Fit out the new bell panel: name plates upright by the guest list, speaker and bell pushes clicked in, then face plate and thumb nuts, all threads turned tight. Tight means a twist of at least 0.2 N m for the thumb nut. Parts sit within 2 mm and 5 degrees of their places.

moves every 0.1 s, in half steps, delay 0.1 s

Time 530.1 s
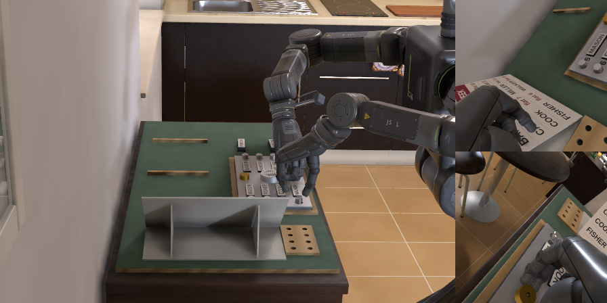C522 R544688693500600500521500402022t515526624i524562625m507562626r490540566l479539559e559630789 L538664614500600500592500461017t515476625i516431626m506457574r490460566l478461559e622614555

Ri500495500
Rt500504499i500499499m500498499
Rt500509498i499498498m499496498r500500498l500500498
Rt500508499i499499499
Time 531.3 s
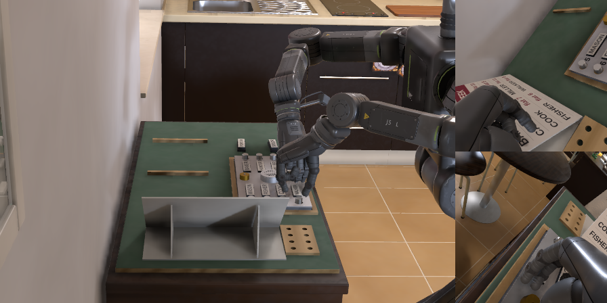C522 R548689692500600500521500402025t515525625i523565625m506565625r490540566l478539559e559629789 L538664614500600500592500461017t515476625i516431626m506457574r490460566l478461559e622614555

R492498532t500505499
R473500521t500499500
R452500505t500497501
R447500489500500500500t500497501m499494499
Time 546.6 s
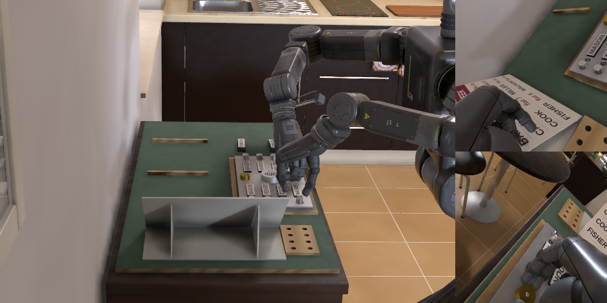C522 R545689693500600500521500402021t520529624i523565625m506565625r490540566l478539559e559628789 L539664614500600500592500461017t515476625i516431626m506457574r490460566l478461559e622614555

R500498500500448500500t495501499e486508469
R502498502500424500500t496501499
R502498500500416500500t497500500
R502498502498414500500
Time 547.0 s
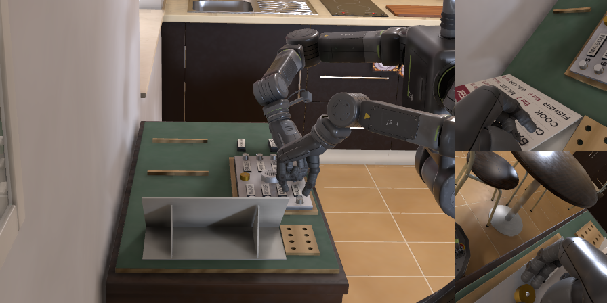C522 R545689693500600500553500416024t515528624i523567625m506567625r490540566l478539559e556629784 L538664614500600500592500461017t515476625i516431626m506457574r490460566l478461559e622614555

R504498502498414500500e474504428
R504498502500432500500t499501500 Le500496500
R502496502500464500500
Rt500501500
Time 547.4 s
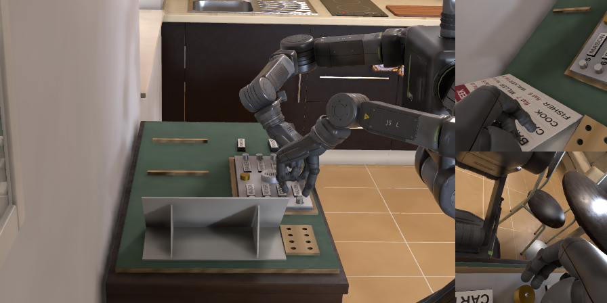C522 R545688693500600500588500452025t513527624i523567625m506567625r490540566l478539559e552630772 L538664614500600500592500461017t515476625i516431626m506457574r490460566l478461559e622614555

hold
Rt501501500
Rt502501500i500497500m500496500
Rt502500500i500495500m500495500
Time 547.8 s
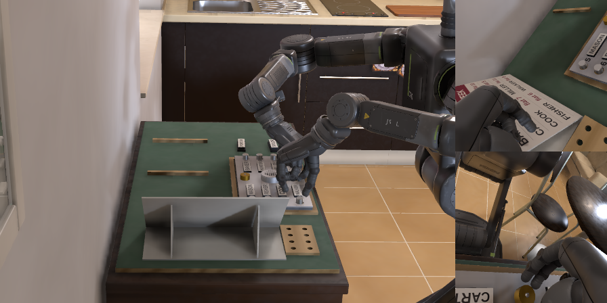C522 R545688693500600499588499453024t513528624i523567625m506567625r490540566l478539559e552630771 L538664614500600500592500461017t515476625i516431626m506457574r490460566l478461559e622613555

Ri500495500m500495500
Ri500495500m500495500
Ri500495500m500499500
Ri500495500
Rt500503500i500499500m500497499
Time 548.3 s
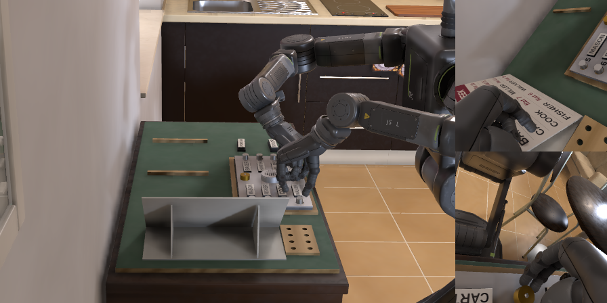C522 R545688693500600499588499453020t515527624i524561626m506562626r490540566l478539559e551630771 L538664614500600500592500461017t515476625i516431626m506457574r490460566l478461559e622613555

Rt501514497i499495498m500492497r500500498l501500499
Rt502522493i498491496m500488495r500500497l501500497
hold
Rt502521493i498489496m499487495r500500497
R502498502502506500500r500500497l500500498
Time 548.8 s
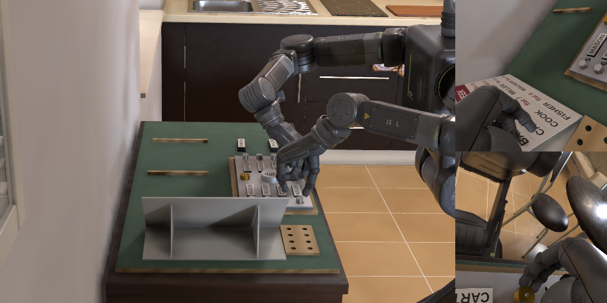C522 R545688693500600499588499453016t515529624i524559625m507561626r490540564l479539557e552630771 L538664614500600500592500461017t515476625i516431626m506457574r490460566l478461559e622613555

R502498502502514500500t502521493m499486494l500500498
R502498502502532502500t503522492r500500497l500501498
R502498502500546502500t503523492i498489496r500500497l500501498
R500498502500558500500t504525492i498489496m499486494l500501498
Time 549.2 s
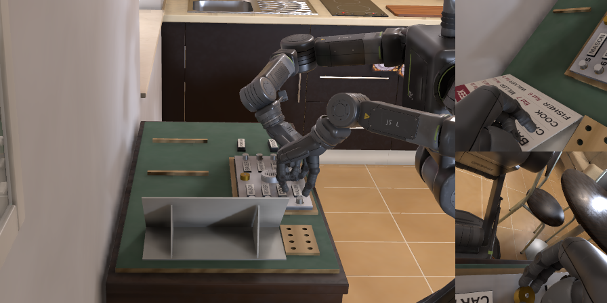C522 R545688693500600501583500444016t514529624i524558625m506561626r490540560l479540554e552630773 L538664614500600500592500461017t515476625i516431626m506457574r490460566l478461559e622613555

R500498500498560500500t506527490i497488495m499484493r500501498l500501498
R500498500500560500500t508528489i497488495m499484492l500501498e516488545
R500498500500556502500r500501498
R498498500500552502500t510528489r499501499
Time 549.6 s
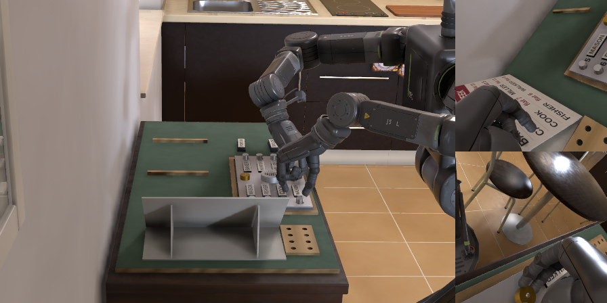C522 R545689693500600501556500417014t511530624i524558625m506561626r490541558l478541552e556630782 L539664615500600500592500461017t515476625i516431626m506457574r490460566l478461559e622614555

R498498500498550500500
R498498500498546500500
R498498502500540500500t511528489i497487495r500502499
R498498500500530502500e503482512
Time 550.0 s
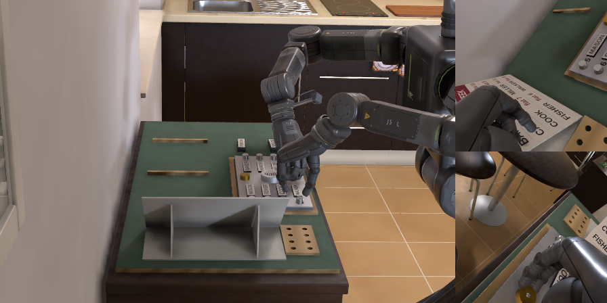C522 R545689693500600500525500403014t509530624i524557625m505561626r490541557l478542551e558627788 L539664614500600500592500461017t515476625i516431626m506457574r490460566l478461559e622614555

R498498500500520500500t514528489m500483492
R498496500500514500500
R498498502500514500500t516528489
R498498502500514502500
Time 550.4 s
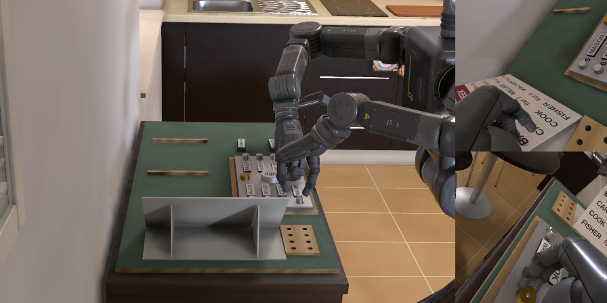C522 R545689693500600500510500401013t508531623i525556625m506561626r490543556l478542551e559625790 L539664614500600500592500461017t515476625i516431626m506457574r490460566l478461559e622614555

R498498502500514500500t517528489
R498498502500514500500
R500498502500496500500t518529488
hold
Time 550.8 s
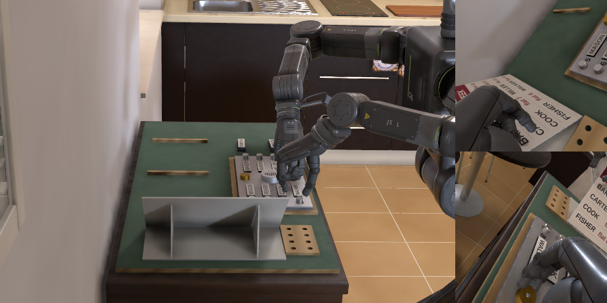C522 R545689693500600500502500400013t509531623i525556625m507561626r490543556l478542551e559625791 L539664614500600500592500461017t515476625i516431626m506457574r490460566l478461559e622614555

Rt519529488i495487494m499482491
hold
hold
Rt516528489i496486494
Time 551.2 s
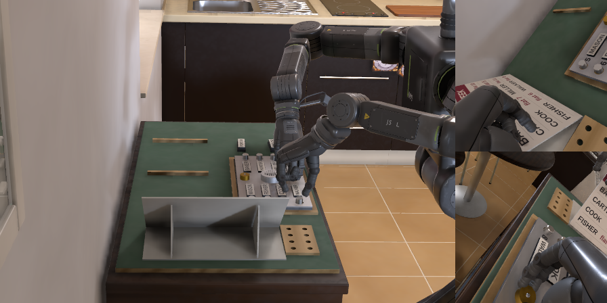C522 R545688693500600500506500400015t511530624i525558625m508561626r490543556l478542551e559625791 L538664614500600500592500461017t515476625i516431626m506457574r490460566l478461559e622614555

R506498502500502500500t507514496i499492497m498492496
Rt498500500i501499500m499501501
Rt498500500i501500500m499502501
Rt499499500i500501500m500503500
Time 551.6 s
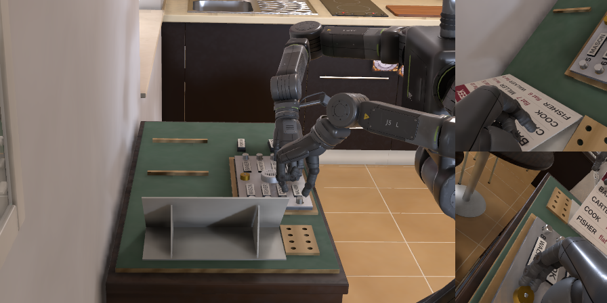C522 R545688693500600500506500400017t511528624i524559625m508561626r490543556l478542551e559625791 L538664614500600500592500461017t515476625i516431626m506457574r490460566l478461559e622614555

Rt501499499i500501499m500503499
Rt501498499i500503499m500504499
Rt504497500i500506500m499504500r500499502l500499503
Rt505498501m499503500r500498506
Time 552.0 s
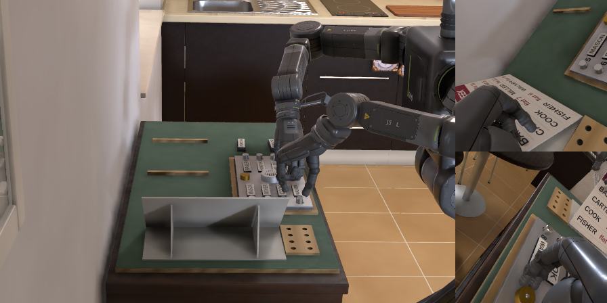C522 R545688693500600500505500400022t510526624i525561625m508565626r490543556l478542551e559625791 L538664614500600500592500461017t515476625i516431626m506457574r490460566l478461559e622614555

R500494502t504500501i499504501m499501500r500499504l501498506
R500488502t502502500r500499503
R502476502r500498504l500500503
R502464502t500502500l500500502
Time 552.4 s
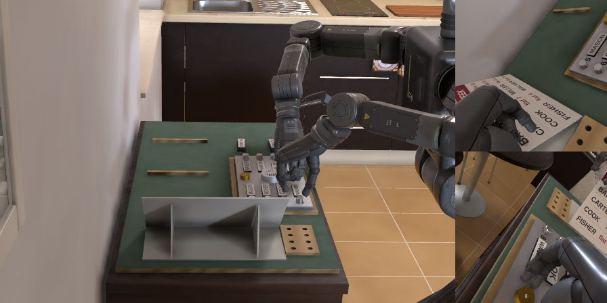C522 R545688693500600500505500400027t514525624i524567626m507567626r490541561l479539556e559624791 L538664614500600500592500461017t515476625i516431626m506457574r490460566l478461559e622614555

R502466502r500499503l500500502
Rt500501500r500500502
hold
Rr500501501
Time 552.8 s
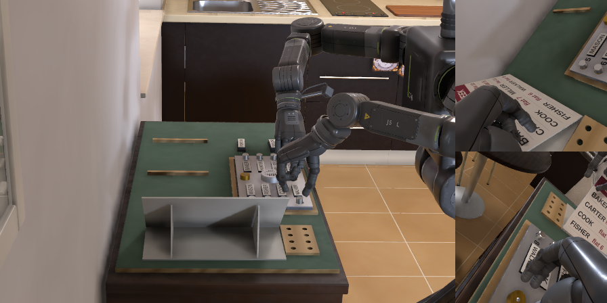C522 R545682693500600500505500400026t515527624i524567626m507567626r490539564l478539559e559622791 L539664614500600500592500461017t515476625i516431626m506457574r490460566l478461559e622614555

hold
R500494504t500497500i500503499m499503499
R500478504500504500500t500491500i500509499m499508499
R499458514500512500500t500486500i500514500m500513500
R493438546500530500500t500483500i500517500m500517500
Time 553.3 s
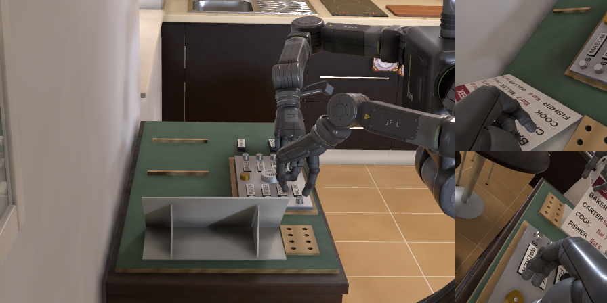C522 R545680693500600500504500400035t515522624i524572625m506572625r490540566l478539559e560621792 L538664614500600500592500461017t515476625i516431626m506457574r490460566l478461559e622614555

R485432583500548500500t500485500i500514500m500515500e558452581
R477446619500558500500i500509500e583462599
R476468635500562500500e599480600
R474480645500562500500e613494598
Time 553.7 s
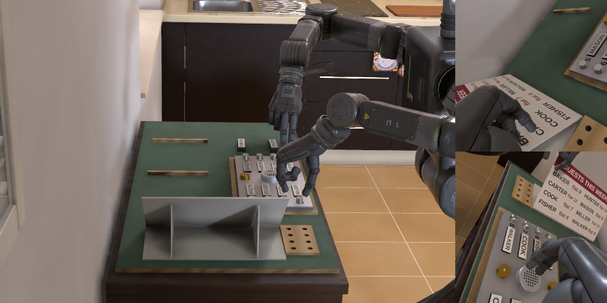C522 R542669710500600500472500404068t515506624i524589625m506589625r490540566l478539559e570614805 L538664614500600500592500461017t515476625i516431626m506457574r490460566l478461559e622614555

R474484645500562500500e614500580
R472486643502562498500
R470486643502562498500
R472488641502560500500
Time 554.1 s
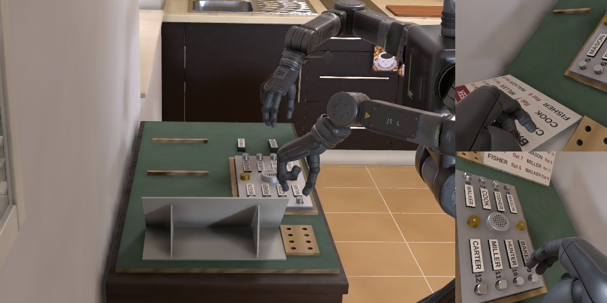C522 R537666739500600500434500425070t515505624i524589625m506589625r490540566l478539559e593613822 L539663615500600500592500461017t515476625i516431626m506457574r490460566l478461559e622613555

R475488629500556500500
R481490597500542500500
R486494563502528500500
R492496530502514500500
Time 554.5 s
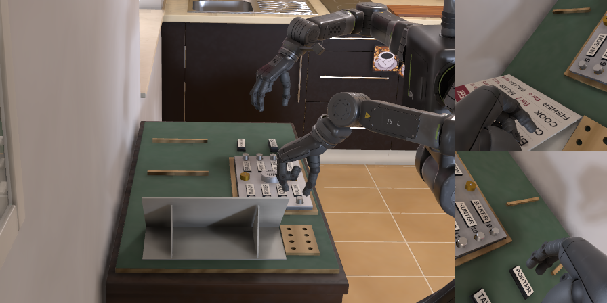C522 R534664762500600499413500451070t515505624i524589625m506589625r490540566l478539559e610615828 L539663615500600500592500461017t515476625i516431626m506457574r490460566l478461559e622614555

hold
hold
R500500498
hold
hold
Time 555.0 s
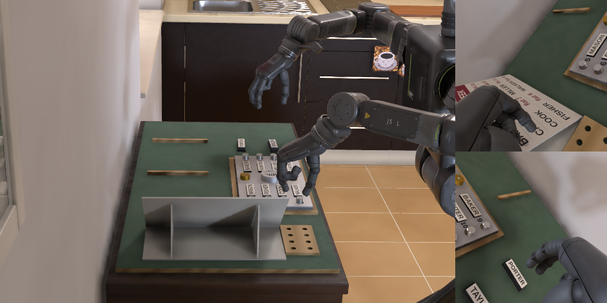C522 R533664764500600500411500455070t515505624i524589625m506589625r490540566l478539559e612616828 L539664615500600500592500461017t515476625i516431626m506457574r490460566l478461559e622613555

R498500496
hold
R498500498
hold
hold
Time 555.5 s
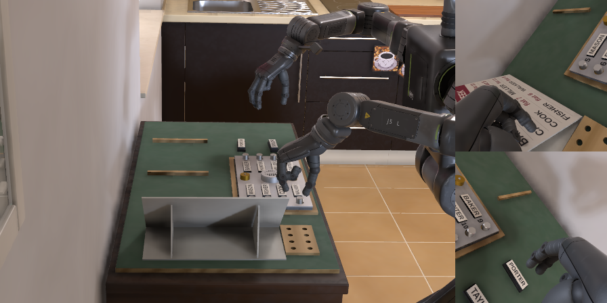C522 R533664763500600500411500455070t515505624i524589625m506589625r490540566l478539559e612616828 L539664615500600500592500461017t515476625i516431626m506457574r490460566l478461559e622613555

hold
hold
hold
hold
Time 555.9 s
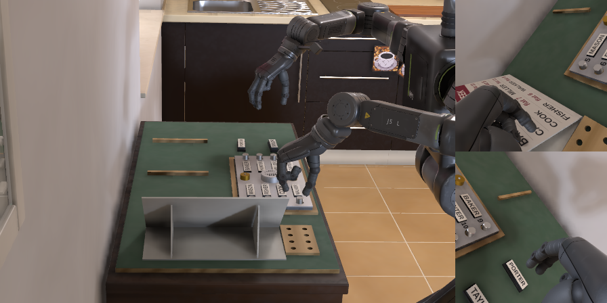C522 R533664763500600500411500455070t515505624i524589625m506589625r490540566l478539559e611616828 L539664615500600500592500461017t515476625i516431626m506457574r490460566l478461559e622613555

hold
hold
hold
hold
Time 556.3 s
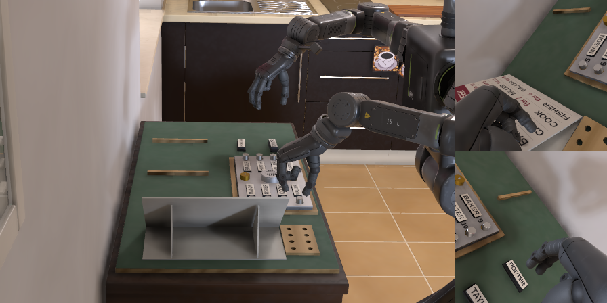C522 R533664763500600500411500455070t515505624i524589625m506589625r490540566l478539559e611616828 L539664615500600500592500461017t515476625i516431626m506457574r490460566l478461559e622613555

done
